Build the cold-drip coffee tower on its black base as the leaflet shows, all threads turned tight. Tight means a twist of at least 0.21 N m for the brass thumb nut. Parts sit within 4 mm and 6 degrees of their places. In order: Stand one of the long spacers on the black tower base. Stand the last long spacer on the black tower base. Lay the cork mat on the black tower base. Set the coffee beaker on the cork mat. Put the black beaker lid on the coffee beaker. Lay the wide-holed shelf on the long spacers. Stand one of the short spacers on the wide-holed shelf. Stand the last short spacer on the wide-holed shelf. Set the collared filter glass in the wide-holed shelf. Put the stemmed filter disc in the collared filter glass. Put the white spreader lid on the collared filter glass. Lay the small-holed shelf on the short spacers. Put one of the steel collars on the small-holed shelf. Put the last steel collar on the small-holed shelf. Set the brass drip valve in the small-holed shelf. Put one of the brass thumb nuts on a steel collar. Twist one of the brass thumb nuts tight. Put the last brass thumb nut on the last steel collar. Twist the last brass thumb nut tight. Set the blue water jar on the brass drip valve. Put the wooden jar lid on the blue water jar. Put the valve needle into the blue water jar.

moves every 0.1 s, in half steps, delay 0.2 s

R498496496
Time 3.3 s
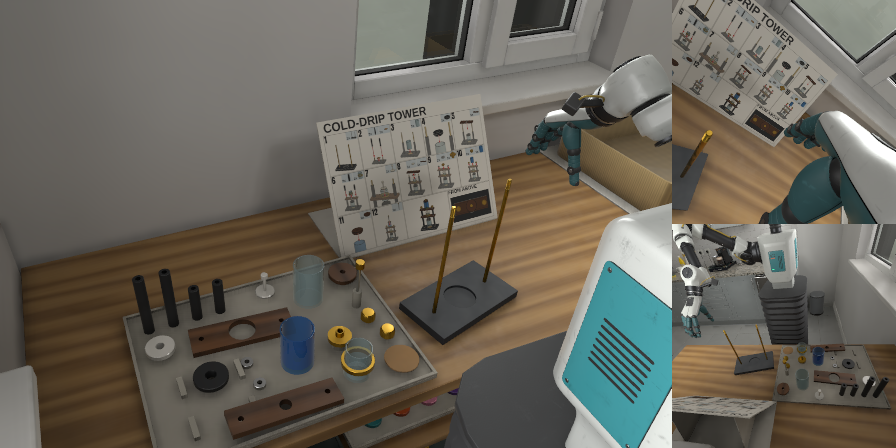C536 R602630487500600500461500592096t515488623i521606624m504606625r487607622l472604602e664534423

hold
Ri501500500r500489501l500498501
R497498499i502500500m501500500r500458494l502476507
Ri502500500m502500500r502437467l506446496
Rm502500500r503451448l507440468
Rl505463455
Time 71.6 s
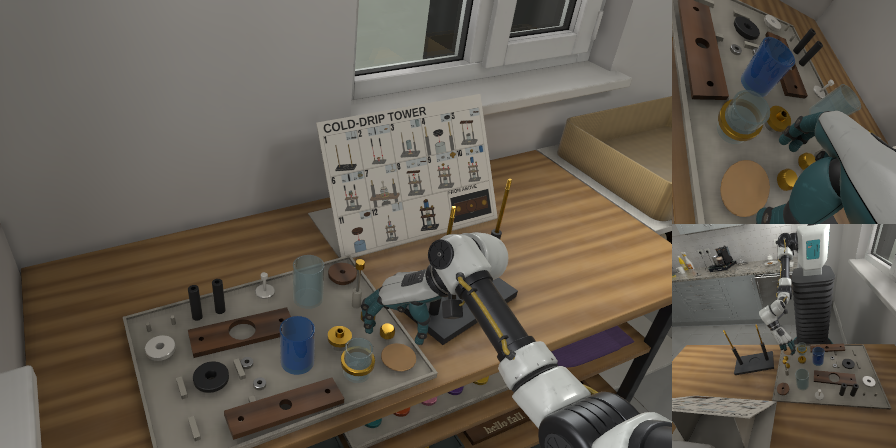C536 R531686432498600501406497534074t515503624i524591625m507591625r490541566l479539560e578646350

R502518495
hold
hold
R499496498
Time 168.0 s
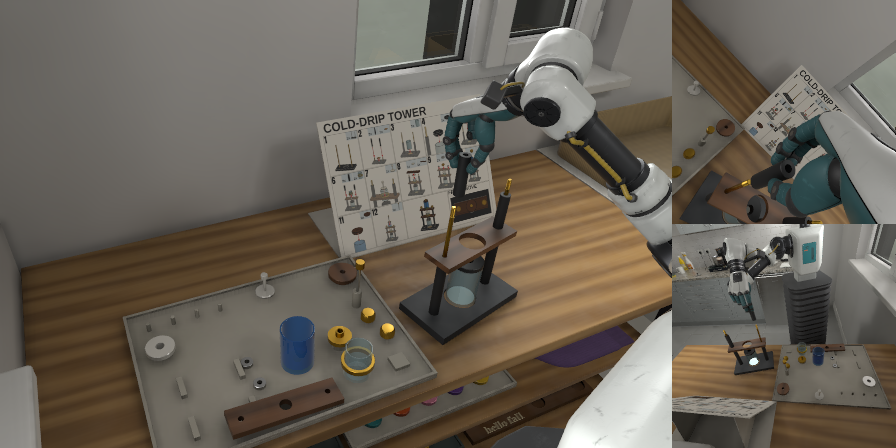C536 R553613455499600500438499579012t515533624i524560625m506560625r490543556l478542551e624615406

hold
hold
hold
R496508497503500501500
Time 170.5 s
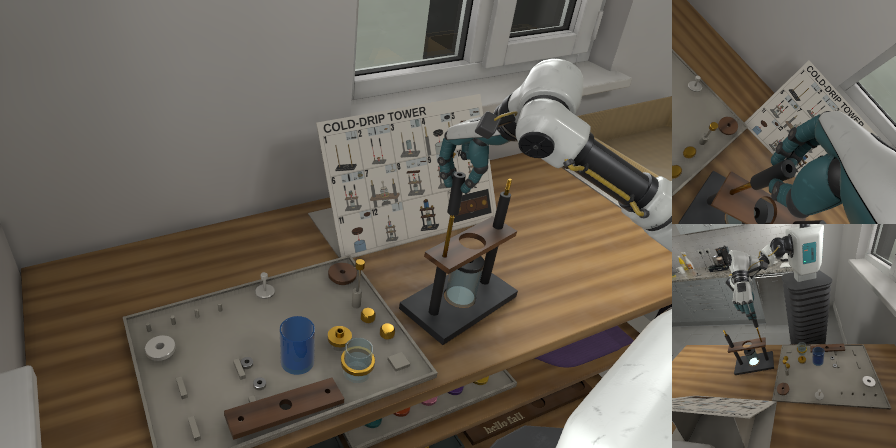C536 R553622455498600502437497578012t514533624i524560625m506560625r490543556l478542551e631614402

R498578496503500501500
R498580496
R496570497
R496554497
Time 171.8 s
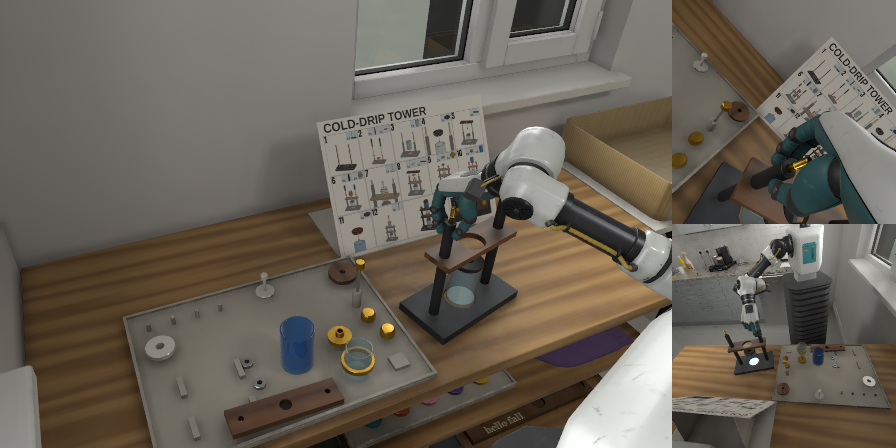C536 R553646455498600504437496578012t514533624i524560625m506560625r490543556l478542551e633626393

R499478498t501491500i500511500m500511500r500499502l500499501
R498460496t501491500m500510500r500497503l501498505
R496436497t501494500i500506500m500506500r500498506l500499503
R497416499r500499504l501498505
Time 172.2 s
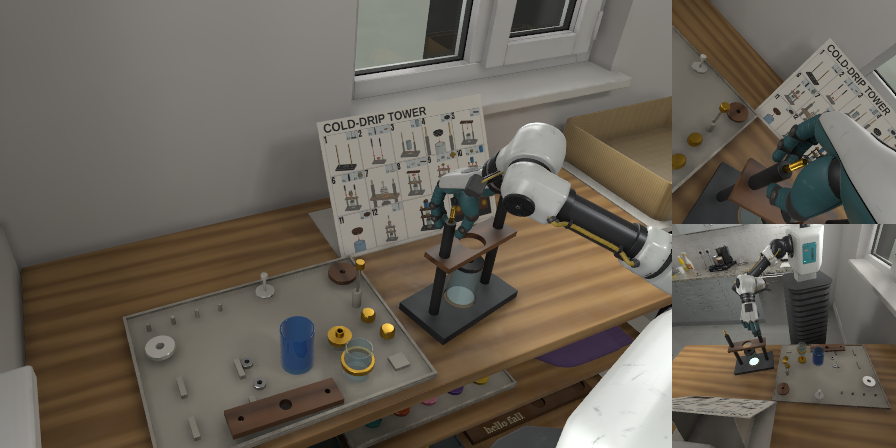C536 R553644455498600504438496578022t514528624i524565625m506565625r490542556l478542551e633624394

R496414500495500498500l501499504
R496426500492500497500r500500502
R495456498492500497500r500500502
R497480499r500500502l500500502
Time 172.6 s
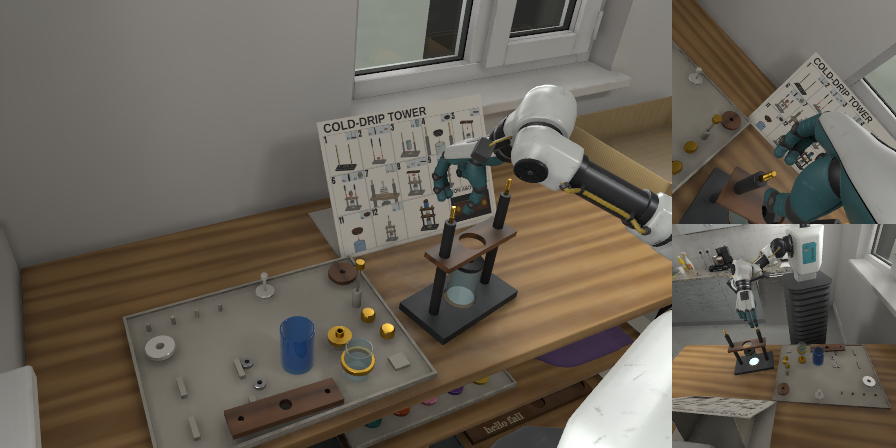C536 R553629455499600502438498578034t515522624i524571625m506571625r490540562l479539558e634616400

Rr500500502
Rr500500502
hold
R489504490502496499500t500488500i500513500m500513500r500500501
R476518478500492500500t500487500i500514500m500514500
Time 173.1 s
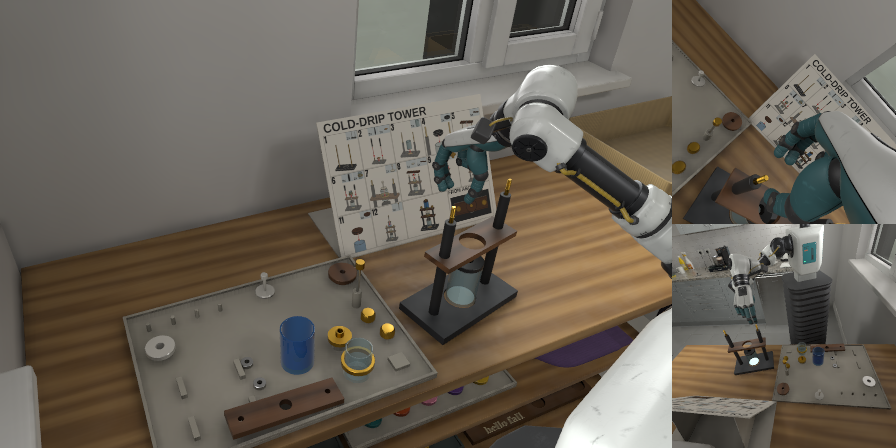C536 R553625455500600500438500578034t515522624i524571625m506571625r490540565l478539560e628618402

R459536464500484500500
R444554451500478500500
R432562441500474500500
R430566436500472500500
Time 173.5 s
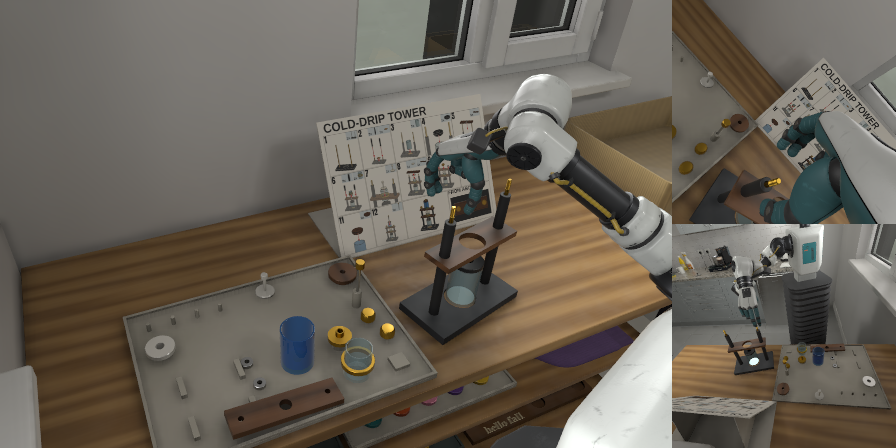C536 R549629452500600500434500575059t515510624i524584625m506584625r490540566l478539560e624624400

R430568436502472499500
R430568436502472499500
R429570434500472500500
R431568435500470500500
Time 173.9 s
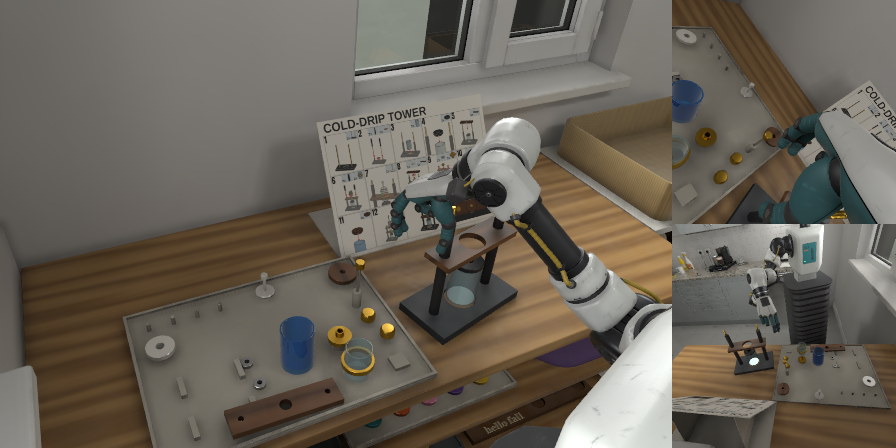C536 R536642441500600500421500561061t515509624i524585625m506585625r490540566l478539560e604645389

R432572437500470500500
R436574440500472500500
R445578449500474500500
R460580462502478499500
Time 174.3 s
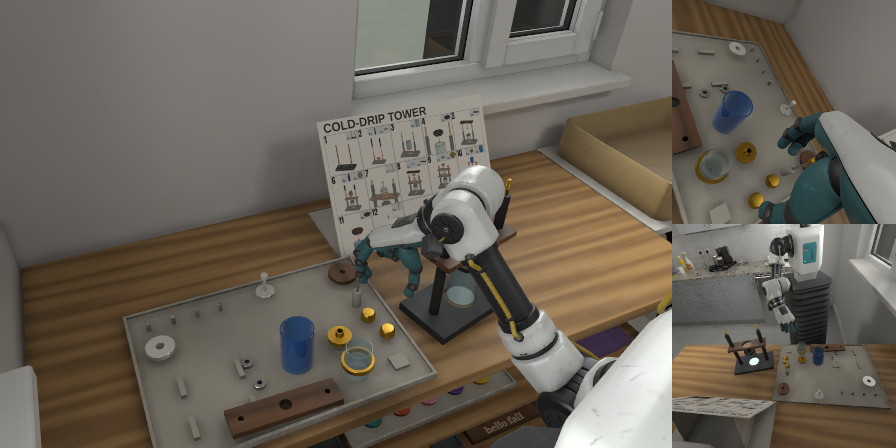C536 R523656429500600500410500545061t515509624i524585625m506585625r490540566l478539560e584657371

R477574475502484499500
R490560489500492500500
R498540496
R499518498
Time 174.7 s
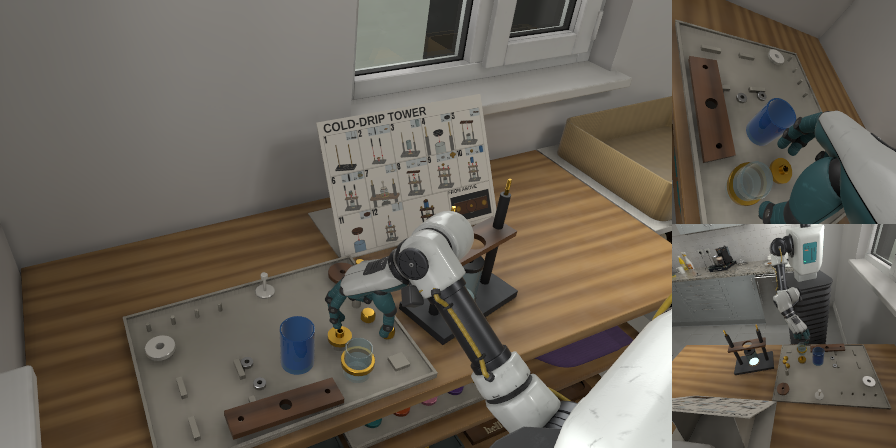C536 R514672421500600500405500530061t515509624i524585625m506585625r490540566l478539560e577661358

hold
hold
hold
hold
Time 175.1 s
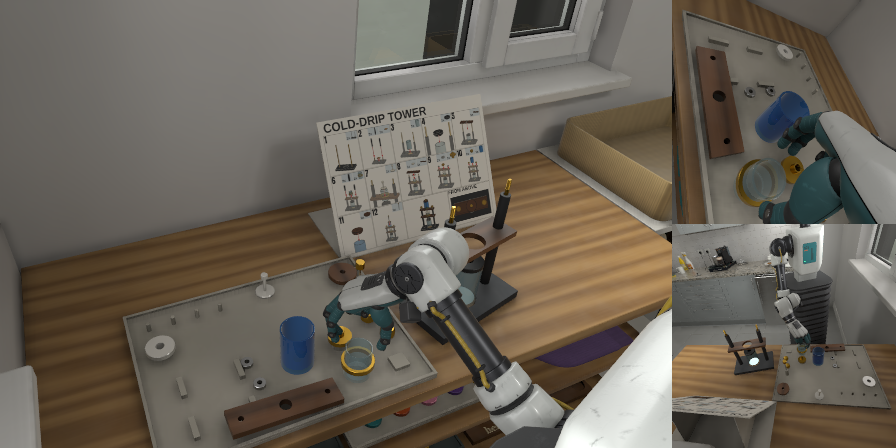C536 R514678420500600500404500529061t515509624i524585625m506585625r490540566l478539560e578661356

R501502497
R501506497
R501508497
R499508498
R499508498
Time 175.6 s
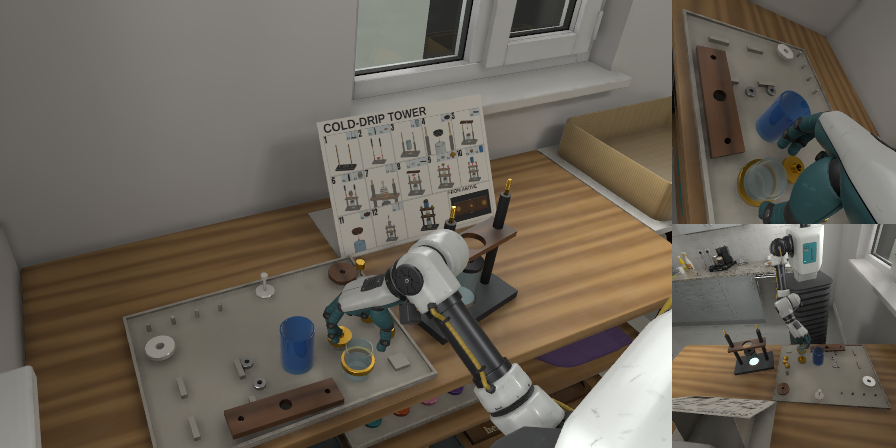C536 R514679420500600500404500530061t515509624i524585625m506585625r490540566l478539560e578661356

R499508498
R499508498
R499510498
R499510498
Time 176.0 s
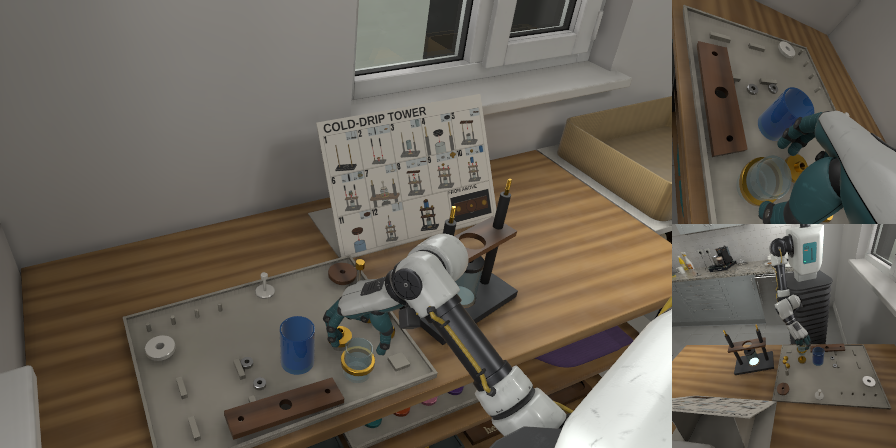C536 R514681420500600500404500530061t515509624i524585625m506585625r490540566l478539560e579661355

R501508497
R501508497
R499508498
hold
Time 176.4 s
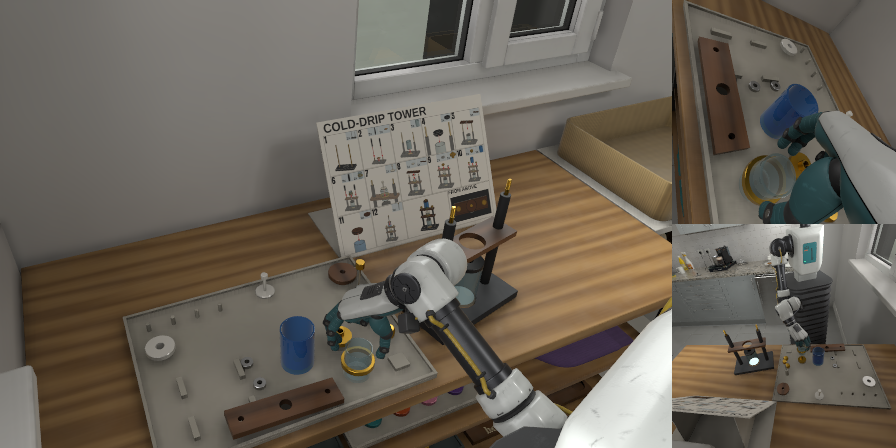C536 R514683420500600500404500529061t515509624i524585625m506585625r490540566l478539560e580662354

hold
hold
Rt500513500i500488500m500488500
hold
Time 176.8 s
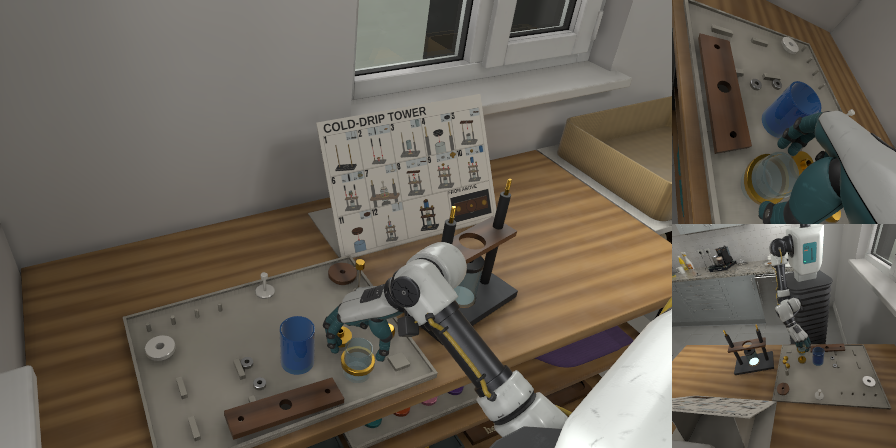C536 R514685420500600500404500530061t515509624i524585625m506585625r490540566l478539560e580662354

Rt500512500i500488500m500488500
Rt500501500i500502500m500502500
Rt501505499i499501499m500501499r500500498l501500498
Rt501509498i499499499m500499498r500500497
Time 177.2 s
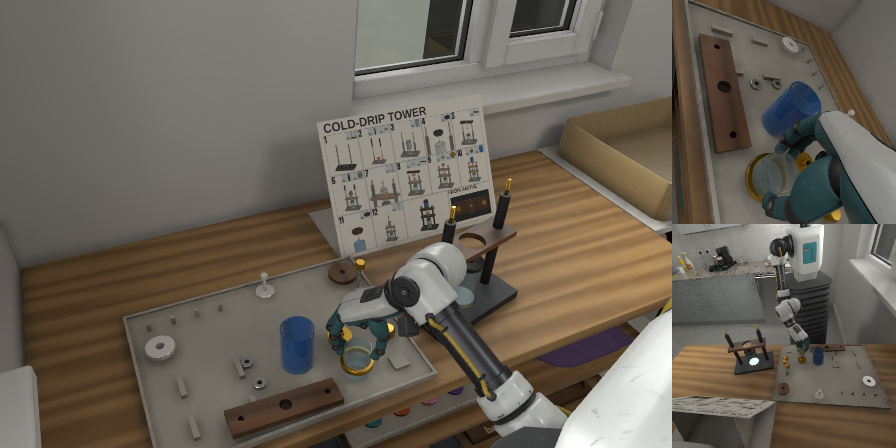C536 R514684420500600500404500530043t515517625i524575626m506575626r490540566l478539560e580662354

Rm500497499r500500497l501500497
Rt500509499i500492500m500493499r500500497
Rr500500497l501500497
Rt500509499m500493499r500500497
Rt500511498r500500497l500500498
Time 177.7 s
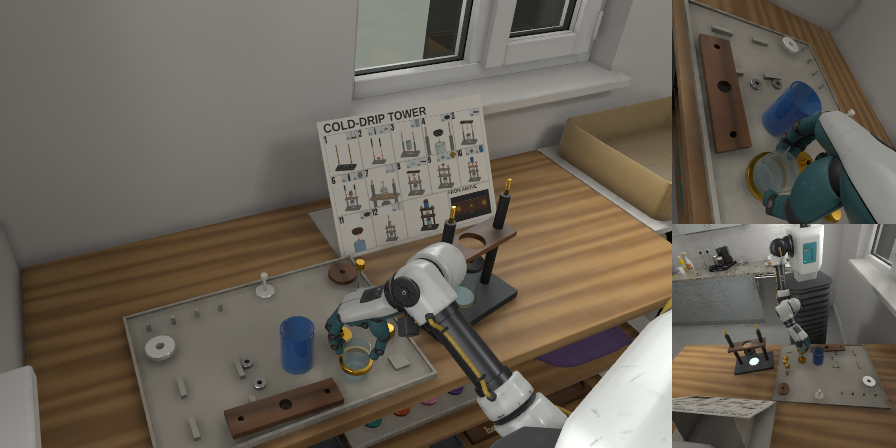C536 R514685420500600500404500530042t515519624i524577625m506577625r490540562l479539557e580662354

Ri499495499m500495499r500501497l500500498
hold
R501498497r500501498l500501498
hold
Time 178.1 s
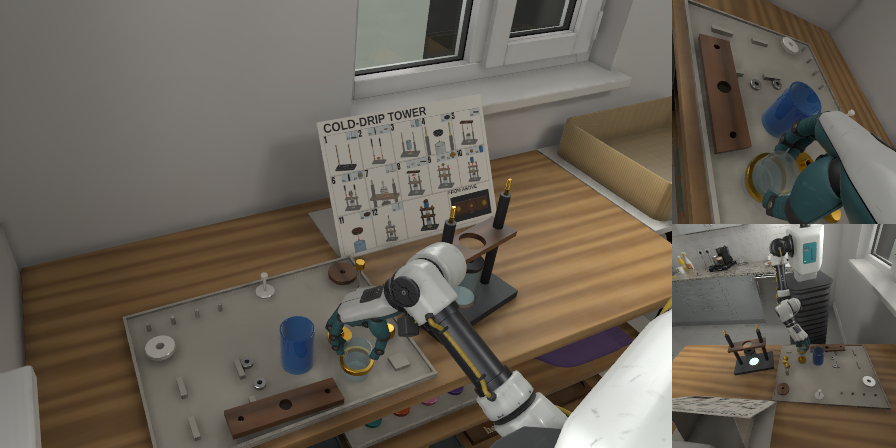C536 R514685420500600500404500530041t515519624i524575626m506575625r490540559l479539554e580662354

R501498497
Rt501511498r499501499l500501499
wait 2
R501478497r500502499l500501499
R501456497
R499422498
R499400498
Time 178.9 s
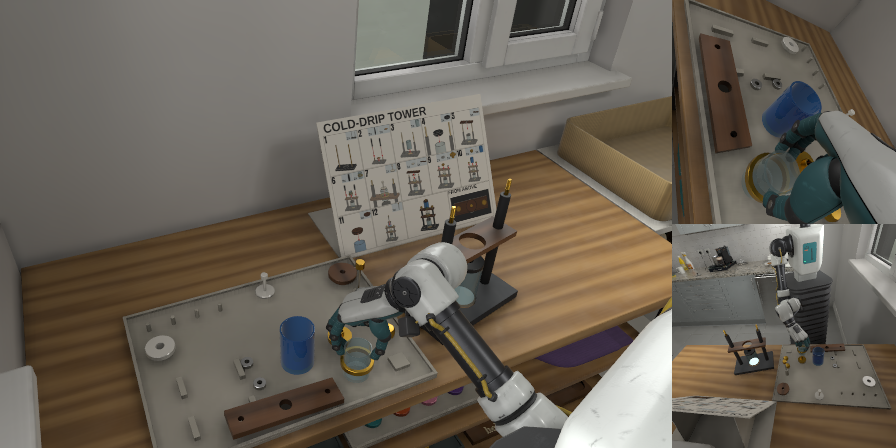C536 R514684420500600500404500530041t515519624i524575625m506576625r490542556l478542551e580662354

R500382500
R504378503
R510378511
R519378522
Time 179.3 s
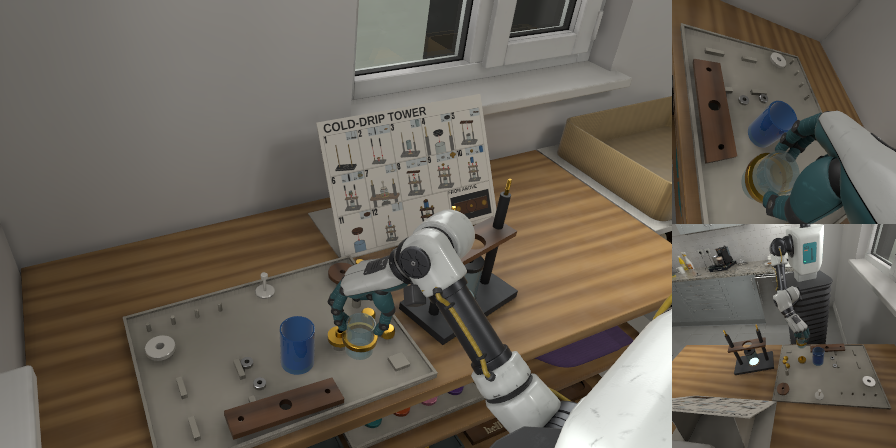C536 R514667420500600500404500530041t515519624i524575625m506576625r490543555l478542551e576660360

R532384534
R543394544
R552404553500506500500
R559410558500516500500
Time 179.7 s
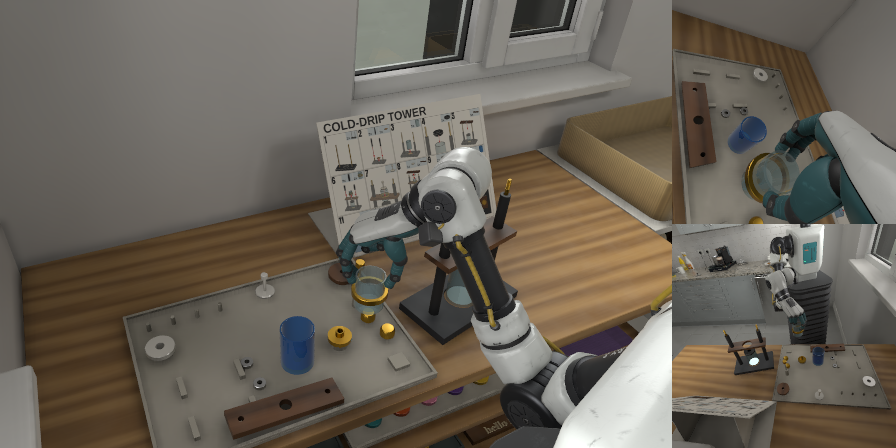C536 R518644425500600500404500530041t515519624i524575625m506576625r490543555l478542551e575653377

R564418565500526500500
R566426568498534501500
R570436573501538502500
R572444577501538502500
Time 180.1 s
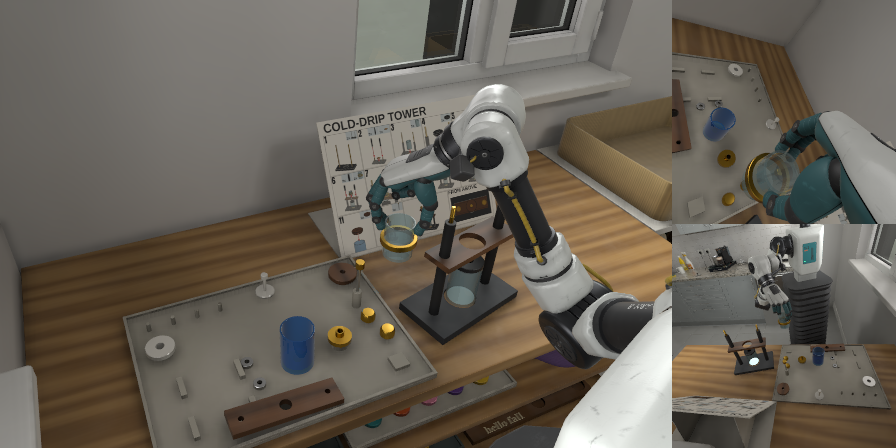C536 R529627436501600500408500538041t515519624i524575625m506576625r490543555l478542551e592639398

R575456577500536500500
R571466575500534500500
R558474561502528499500
R544480546502522499500
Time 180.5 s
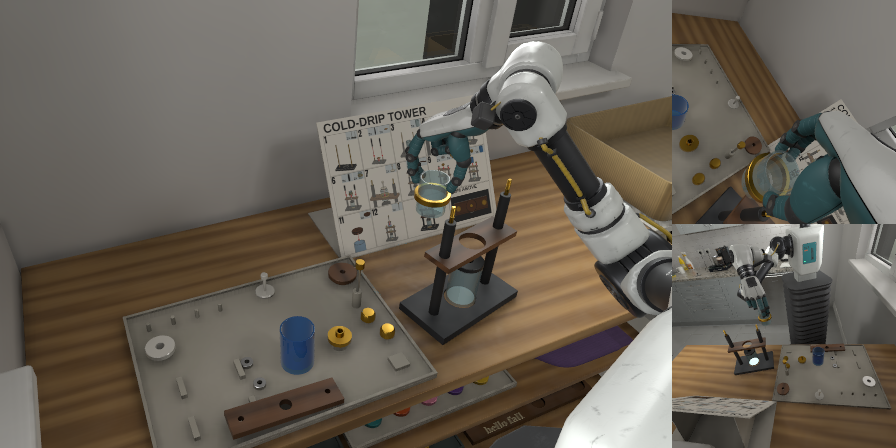C536 R541617450500600500418500557041t515519624i524575625m506576625r490543555l478542551e611624406

R523486525
R509492509500506500500
hold
hold
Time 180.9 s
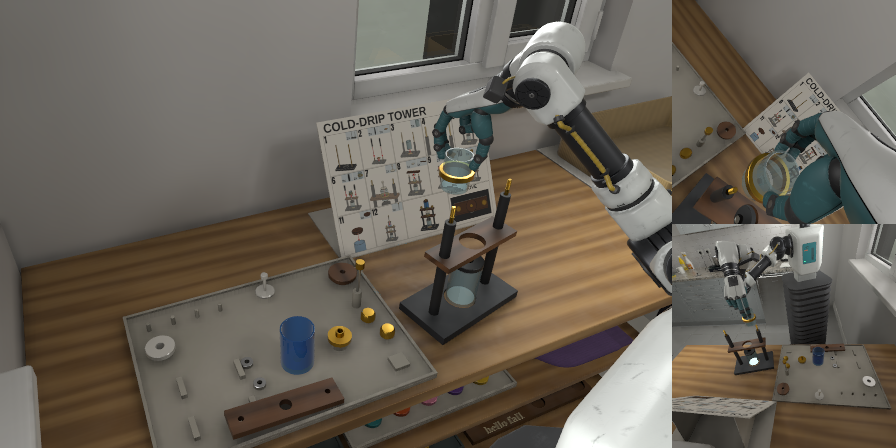C536 R553613462500600500430500572041t515519624i524575625m506576625r490543555l478542551e618616408

R498496496502500499500
hold
B501499495
B505496482
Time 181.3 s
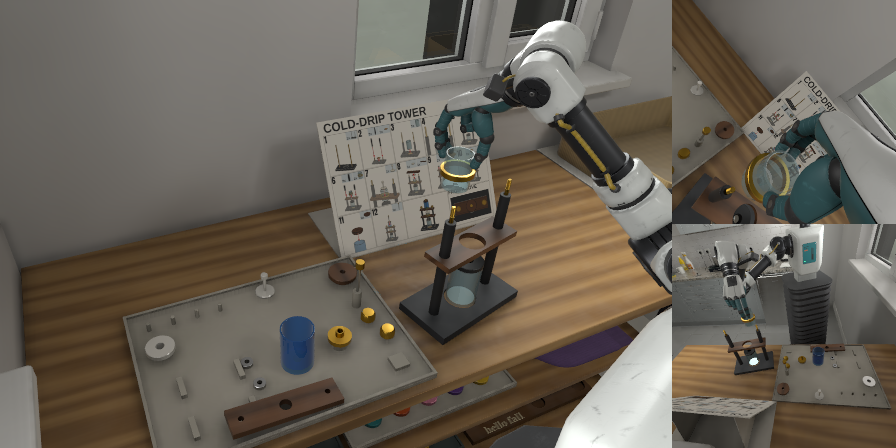C536 R553613462500600500431500572041t515519624i524575625m506576625r490543555l478542551e618616408

B509493469
B510492467
Rt502511499i499494499 B507494477
hold
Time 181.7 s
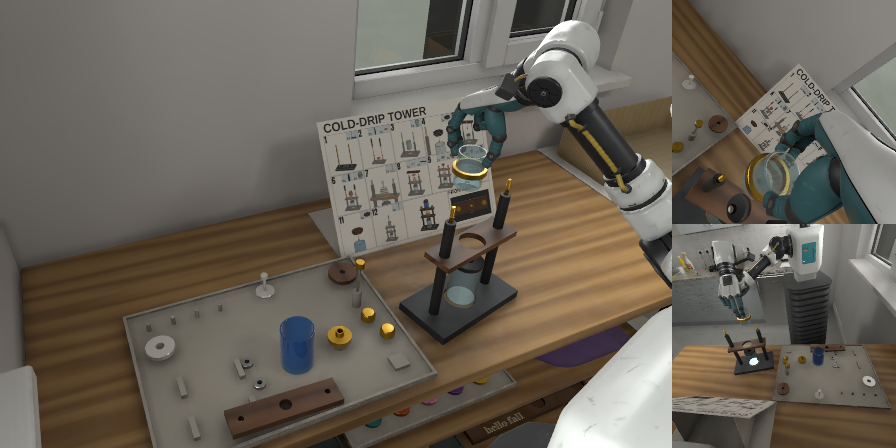C536 R560613464500600500434500575041t515519624i524575625m506576625r490543555l478542551e623616407

hold
hold
hold
R501498502
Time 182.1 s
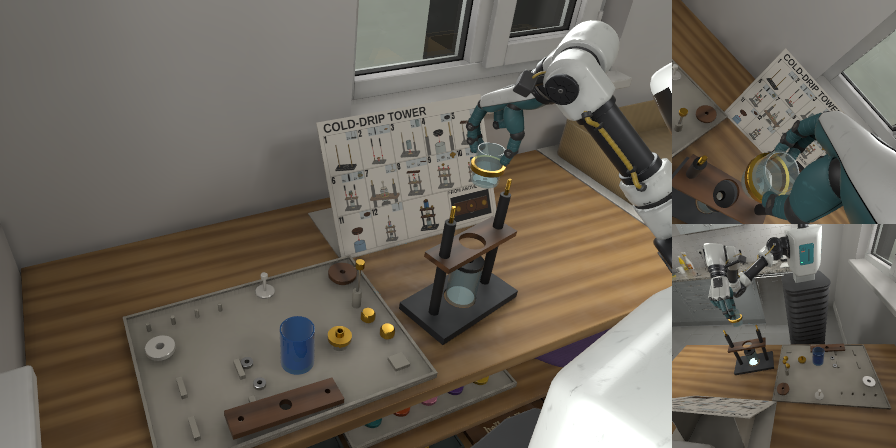C536 R567613467500600500437500578042t516519625i524575625m506576625r490543555l478542551e627616407

hold
hold
hold
hold
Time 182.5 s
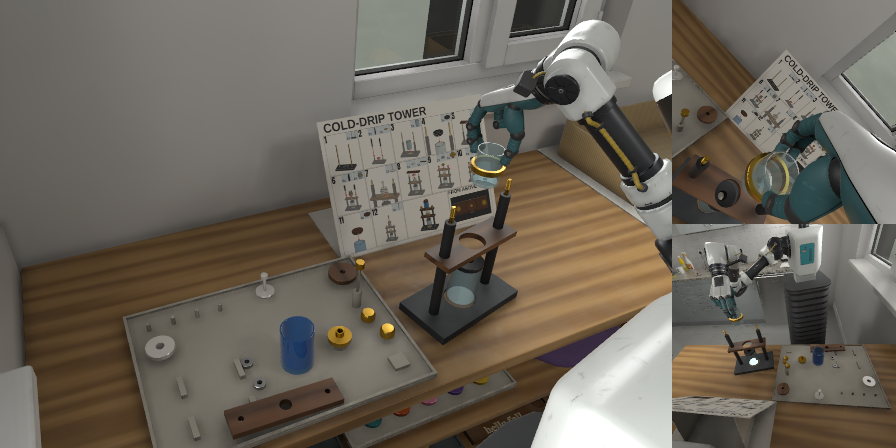C536 R567613467500600500437500578042t516519625i524575625m506575625r490543555l478542551e627616407

R498520496
R501548497
R503582496
R503598496
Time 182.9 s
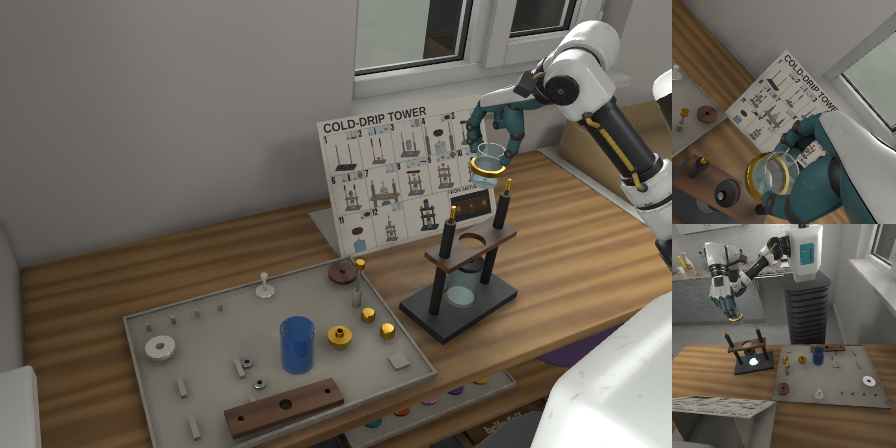C536 R567614467500600500437500578042t516519625i524575625m506575625r490543555l478542551e628617406

R501602497t500511498
R499592498503500501500
R496570497
R496550497
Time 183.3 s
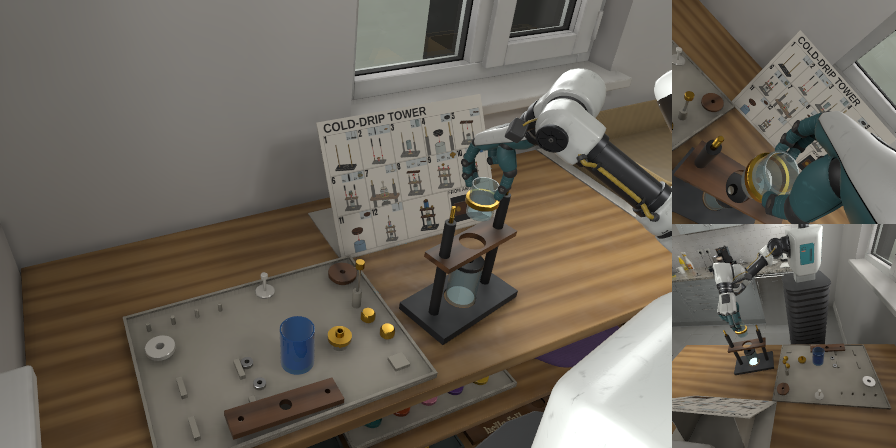C536 R568630467501600500437500578042t516519625i524575625m506575625r490543555l478542551e636619399

R497524499
R499508498
hold
hold
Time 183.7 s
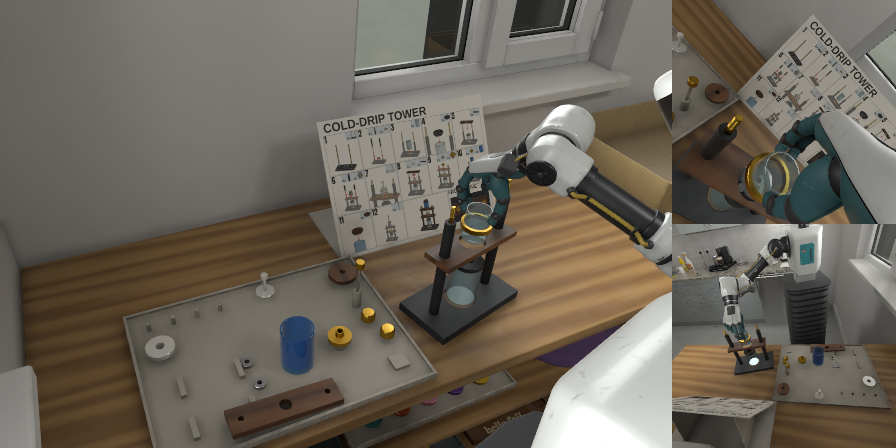C536 R567644467500600501437499578042t515519625i524575625m506575625r490543555l478542551e637625395

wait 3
R496494497
hold
hold
R497496499
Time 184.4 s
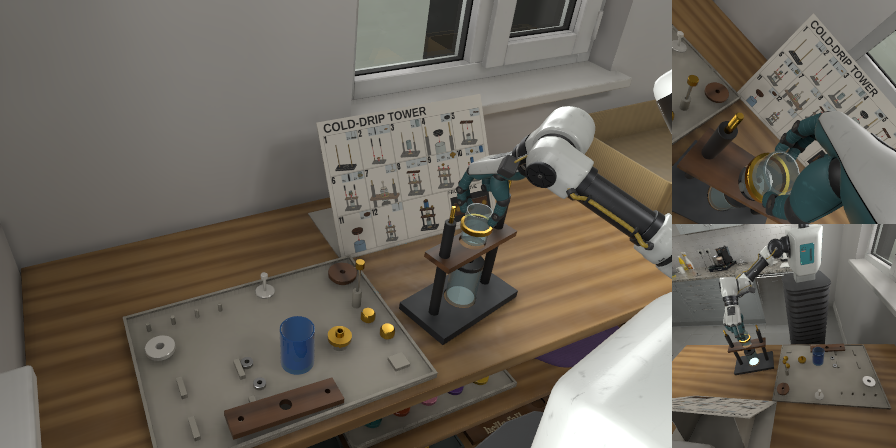C536 R567644467500600501437499578042t515519625i524575625m506575625r490543555l478542551e637624395

hold
hold
R497498499
R497502499498502501500
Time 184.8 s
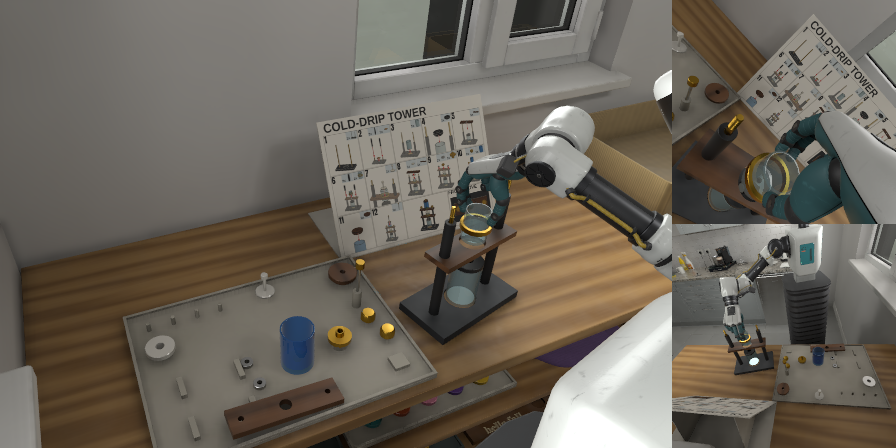C536 R567644467500600501437499578042t515519625i524575625m506575625r490543555l478542551e637625395

R497508499
R499510498
R499510498
R499508498
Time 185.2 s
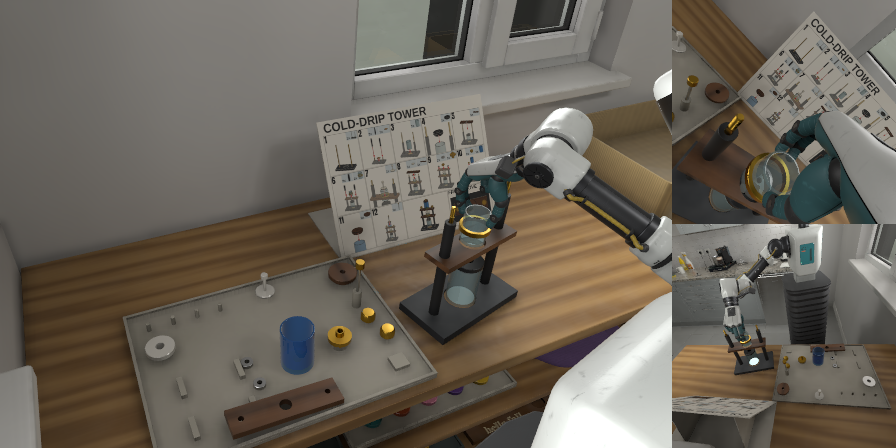C536 R567646467500600500438500578042t515519625i524575625m506575625r490543555l478542551e636626395

R499508498
R499508498
R497508499
R497508499
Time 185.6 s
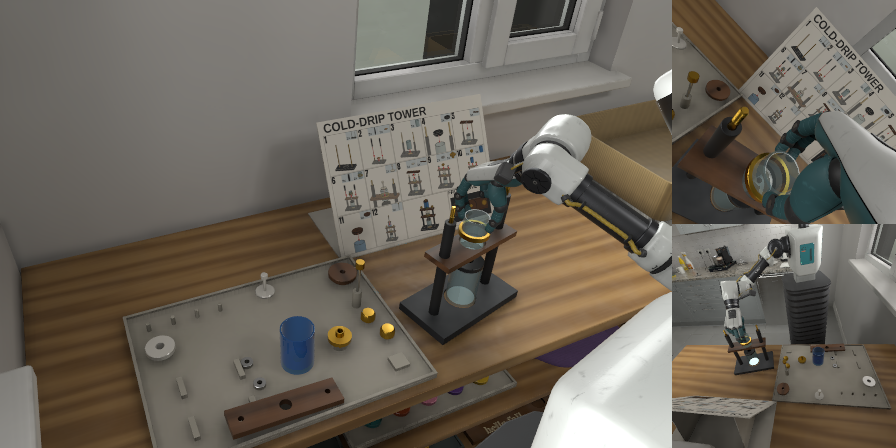C536 R567648467500600500438500579042t515519625i524575625m506575625r490543555l478542551e636627394

R496508497
R499508498
R499508498
R499508498
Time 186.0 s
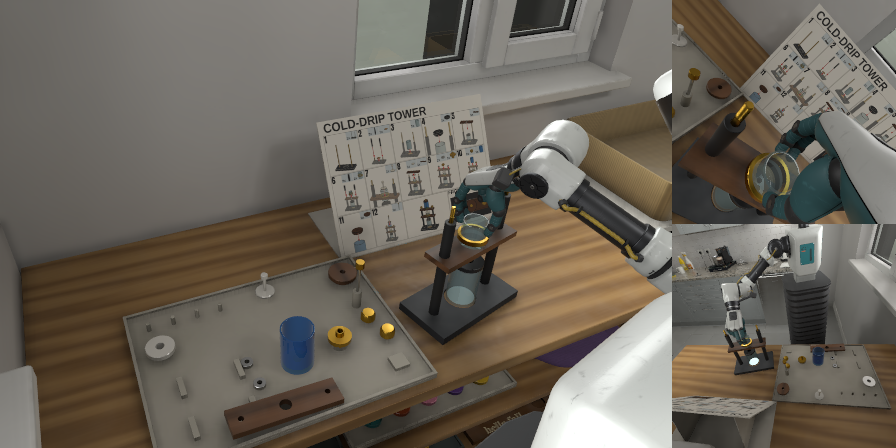C536 R567651467500600500438500578042t515519625i524575625m506575625r490543555l478542551e635629393

R498506496
hold
hold
hold
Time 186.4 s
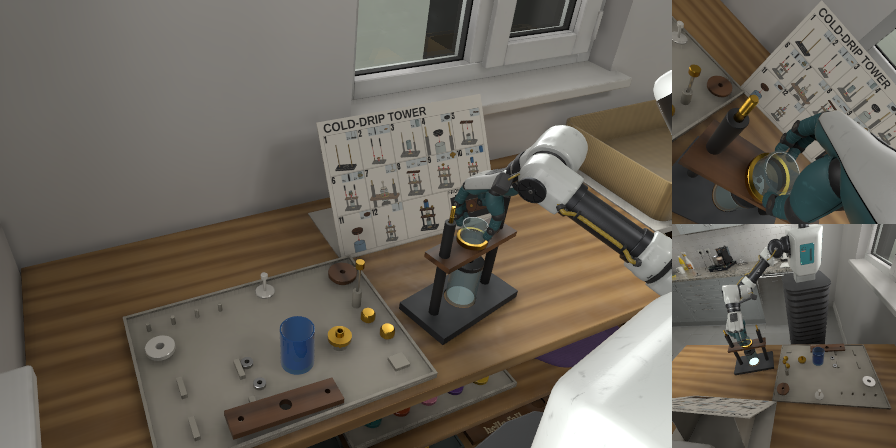C536 R567653467500600500438500578041t515519624i524575625m506576625r490543555l478542551e635630392

Rt500505499i500497499m500497499
Rt501500500i500499500m500499500
R499496498t500498500i500502500m500502500
R499492498t500496500i500504500m500504500
R499480498t500490500i500510500m500510500r500499502l500499501
R497466499t500492500i500508500r500496504l501497503
R497442499i500504500m500504500r500499505l500499504
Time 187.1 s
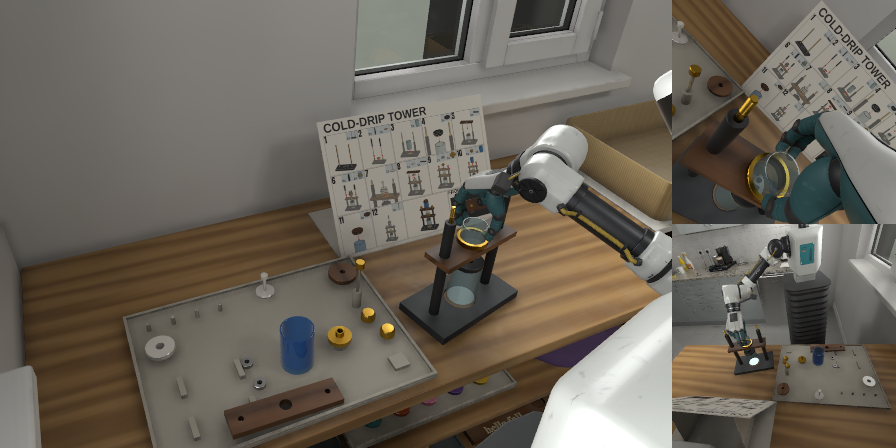C536 R567652467500600500438500578048t515515624i524579625m506579625r490543556l478542551e635630392

R499424498r500499503l501499506
R499408498r500501505
R499406498l501499504
R496416497
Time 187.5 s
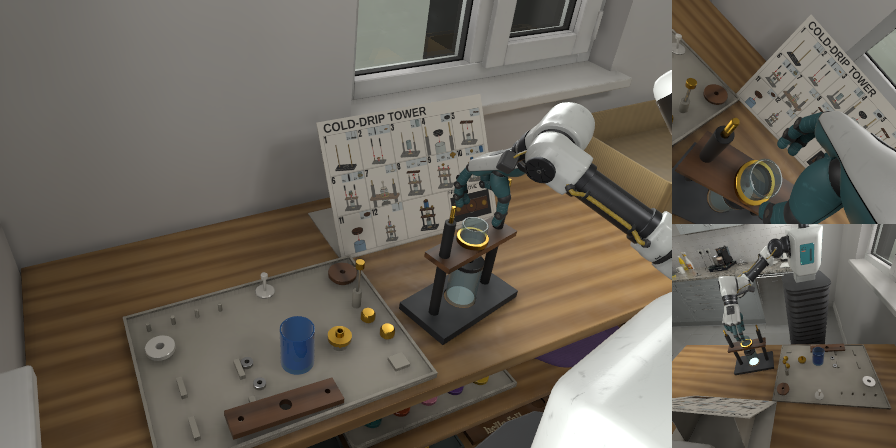C536 R567643467500600500438500578061t515509624i524585625m506585625r490541560l478540555e636625396

R497432499r500500502
R497460499l500500501
R499482498r500499501
Rr500499501
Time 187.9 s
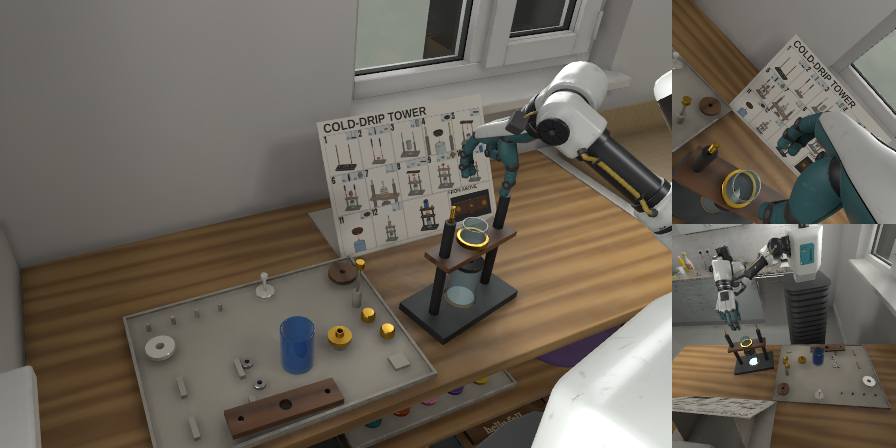C536 R567626467500600500438499578061t515508624i524585625m506585625r490541565l479539559e635618401

hold
hold
B502501505
B506505518
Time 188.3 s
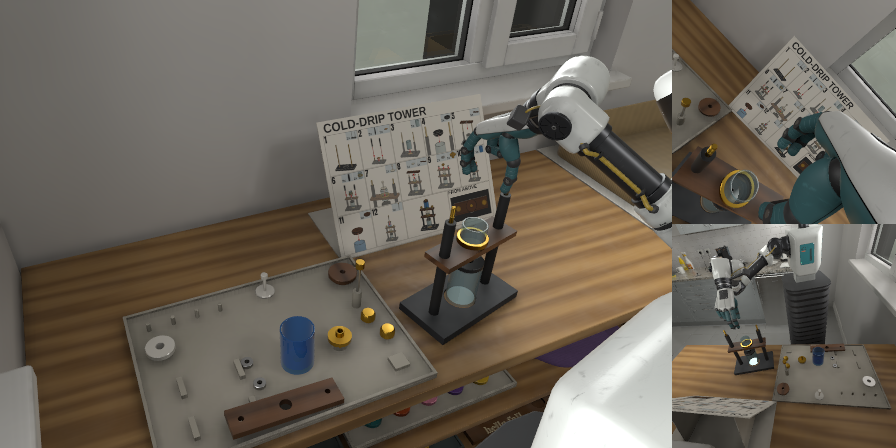C536 R567626467500600500438500578061t515508624i524585625m506585625r490540566l479539560e635618402

B512510535
R489498501499498498500 B517514550
B521516561
B522517564
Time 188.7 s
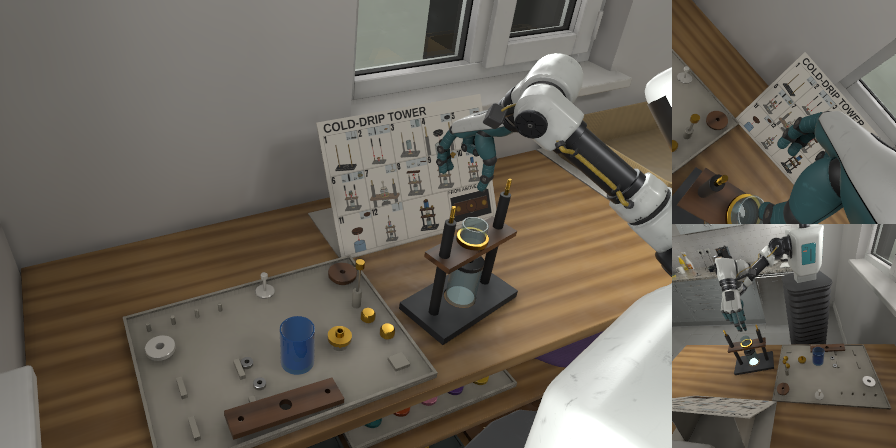C536 R553625468499600500433499574061t515508624i524585625m506585625r490540566l479539560e627618406

B520516559
B516513547
B511509531
B504504513
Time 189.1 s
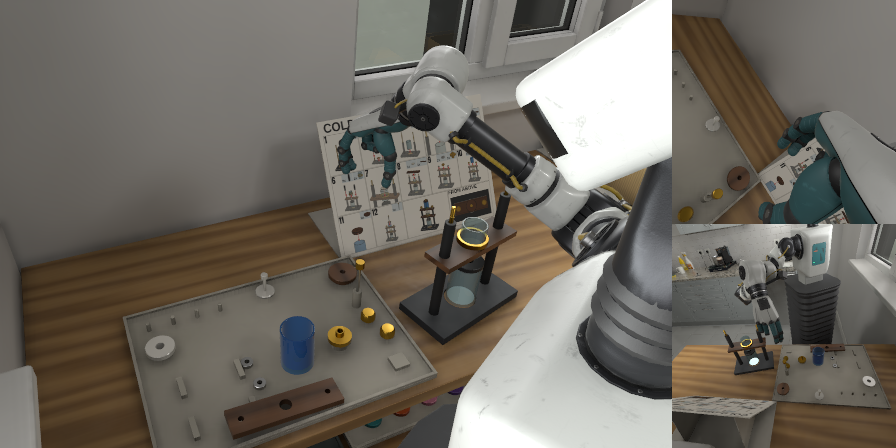C536 R511626467500600500420501560061t515508624i524585625m506585625r490540566l479539560e596618419

hold
hold
hold
hold
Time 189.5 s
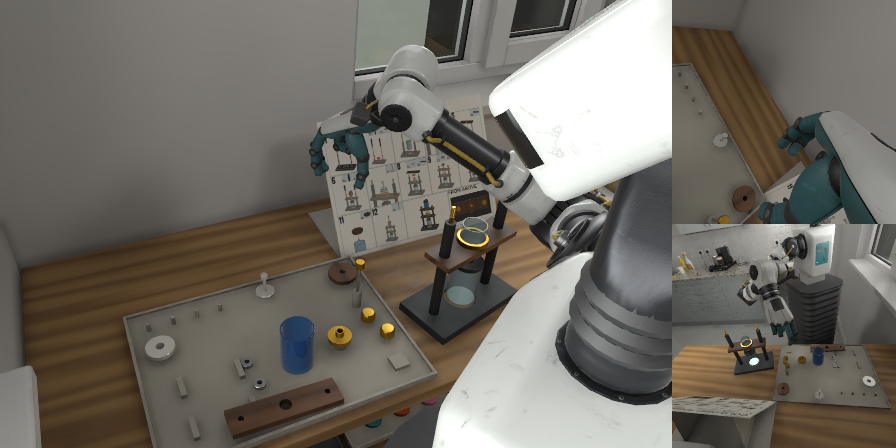C536 R505625465500600500418500557061t515508624i524585625m506585625r490540566l479539560e588617421

hold
hold
hold
hold
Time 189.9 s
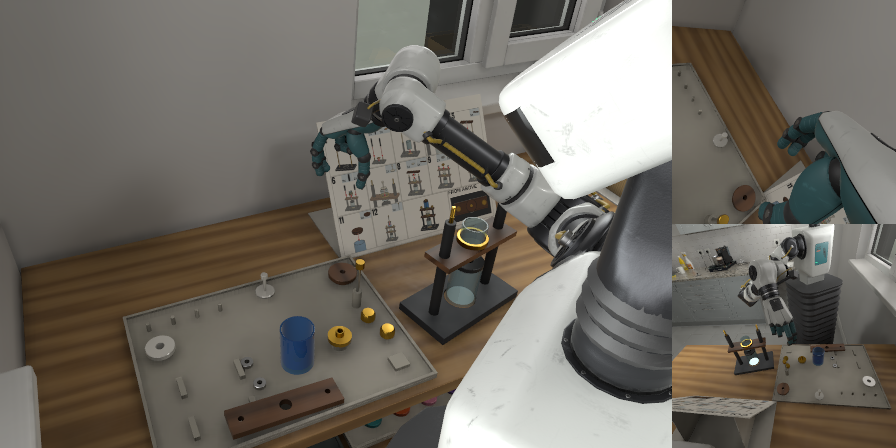C536 R504626465500600500418500557061t515508624i524585625m506585625r490540566l479539560e587618421

R485516501t500507500i500493500m500493500
R465538501t500512500i500488500m500488500
R443562505t500512500i500488500m500488500
R432576506t500510500i500490500m500489500
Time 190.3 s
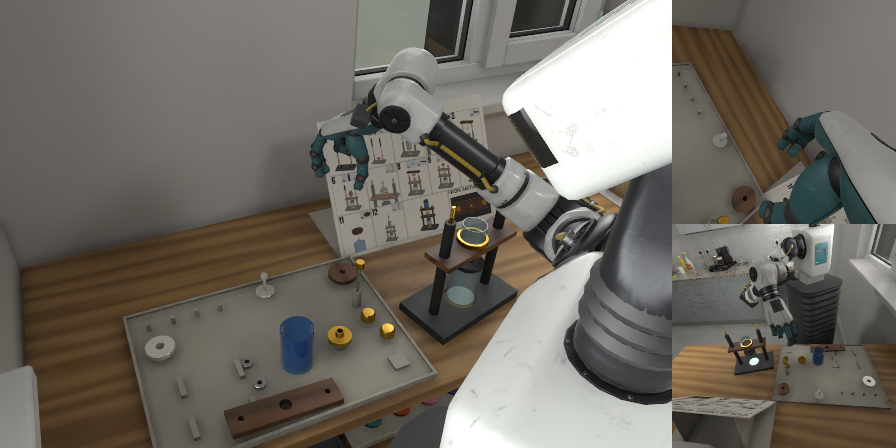C536 R503628465500600500418500557054t515512624i524581625m506581625r490540566l479539560e585620421

R424586507t500503500i500495500m500495500
R423590506t500503500i500497500m500497500
R424592507t500499500
R426592507t501505499i500497499m500497499r500500499l500500499
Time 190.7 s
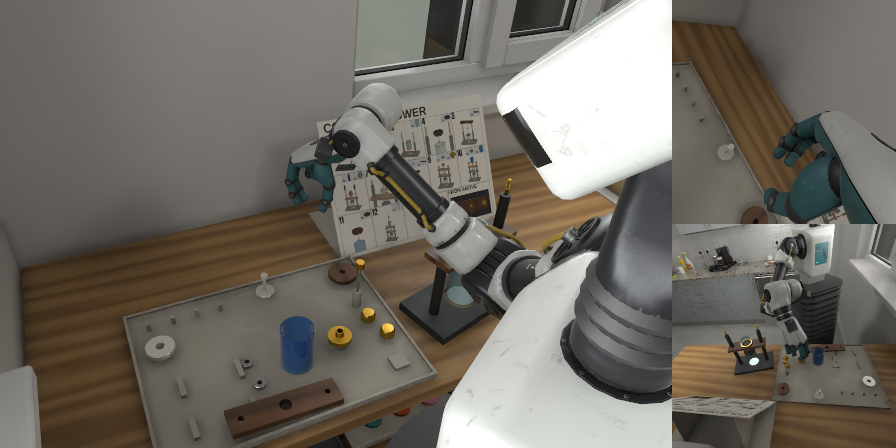C536 R490643467500600499418500557032t515522625i524569625m506569625r490540566l479539560e564636412

R428592508t500503500i500499500m500499500r500500501l501500500
R435594507503500501500t500504500i500498500m500498500r500500499
R449594504t500499500i500501500m500501500r500500501
R464590504t500499500i500501500m500501500
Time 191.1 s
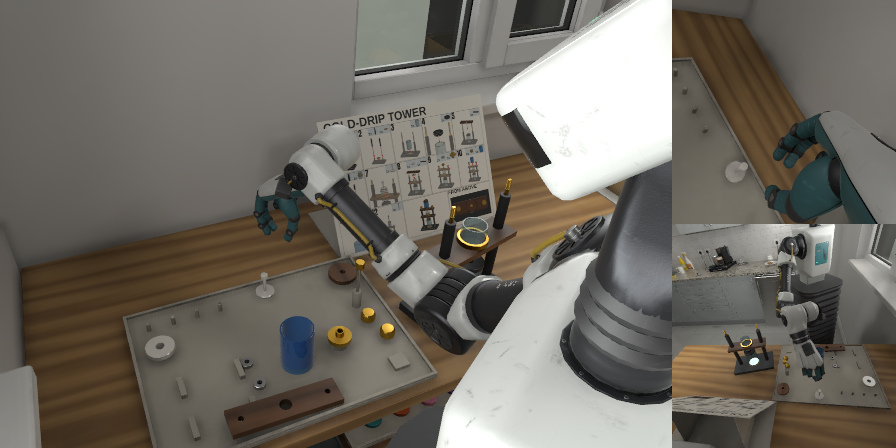C536 R477659468500600499418501557026t515525624i524567625m506567625r490540566l479539559e546643402

R483574501t500499500
R496554500
R502528499
hold
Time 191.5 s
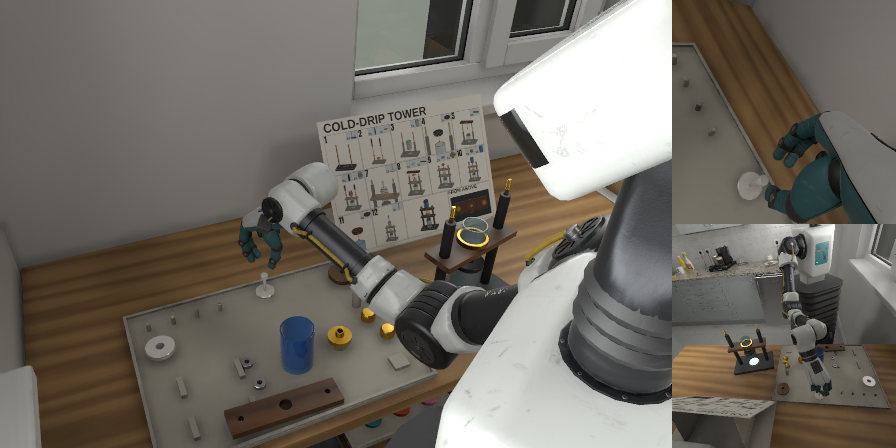C536 R469679469500600499418500557027t515525624i524568625m506568625r490540566l479539560e539645397

Rt500501500
hold
R501496497
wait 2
R502496499
hold
